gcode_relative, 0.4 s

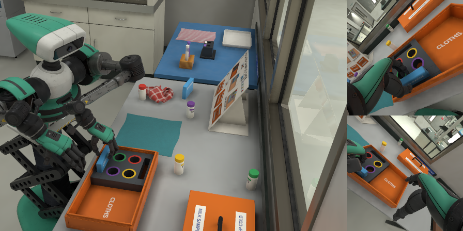R 439 -353 234, 1 1 -100, 91 41 1, 96, tips 15 -12 123, 21 106 124, 4 106 125, -13 107 122, -28 104 102. L 411 -117 91, -3 2 -100, -94 -33 2, 32, tips 15 -22 124, 23 -69 126, 6 -69 125, -10 -39 63, -21 -39 58. Base. Camera 1121 -993 1014, -36 75 -55, 89 45 4

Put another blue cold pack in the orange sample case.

T2 G91 G1 X-18.0 Y28.6 Z73.0 A0.0 B0.0 C0.0 S33.8
T2 M100 (thumb) -0.2 0.4 -0.2
T2 M100 (index) 0.0 -4.0 0.0
T2 M100 (middle) 0.1 -4.8 0.0
T2 M100 (ring) 0.0 -0.5 1.0
